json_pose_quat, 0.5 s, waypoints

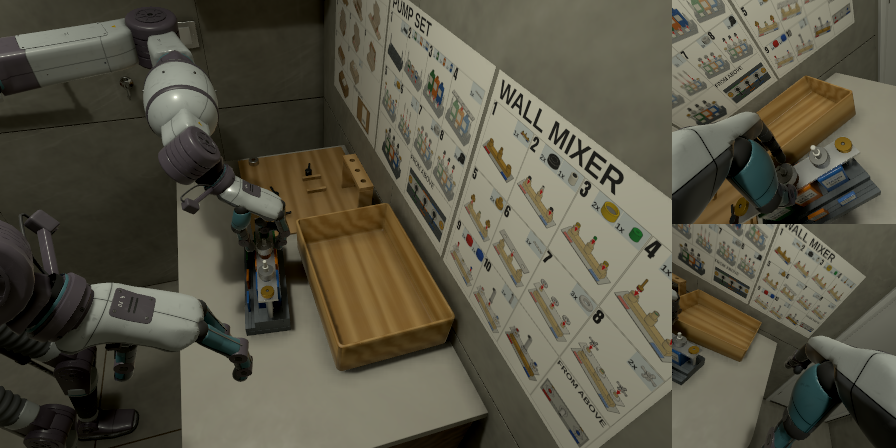R 613 -354 1210, 1 0 -100, 100 0 1, 119, tips 21 -14 152, 30 130 154, 6 130 154. L 697 14 1042, -1 -1 -100, -100 -5 1, 23, tips 21 -28 153, 22 -88 155, 9 -55 92. Camera 765 -637 1711, 10 72 -69, 99 -11 2
{"right": {"position": [0.613, -0.354, 1.210], "rotation": [0.001, 0.707, 0.707, 0.003], "gripper": 0.119, "thumb": [0.021, -0.014, 0.152], "index": [0.030, 0.130, 0.154], "middle": [0.006, 0.130, 0.154]}, "left": {"position": [0.697, 0.014, 1.042], "rotation": [0.007, 0.724, -0.690, -0.003], "gripper": 0.023, "thumb": [0.021, -0.028, 0.153], "index": [0.022, -0.088, 0.155], "middle": [0.009, -0.055, 0.092]}}

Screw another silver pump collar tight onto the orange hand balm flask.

{"right": {"middle": [0.006, 0.130, 0.155]}, "left": {"position": [0.696, 0.013, 1.040], "rotation": [0.008, 0.897, -0.443, -0.007], "gripper": 0.020, "thumb": [0.021, -0.029, 0.153], "index": [0.022, -0.087, 0.155]}}
